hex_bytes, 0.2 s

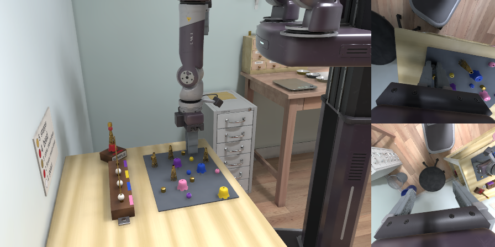R 63 100 1118, 0 100 0, -9 0 -100, 94. L 10 414 830, 0 100 0, 25 0 -97, 13. Base. Camera 431, -1 37 93, 100 2 0

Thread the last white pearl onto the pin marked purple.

8008008008008008000008028017DF800800800E24800800800
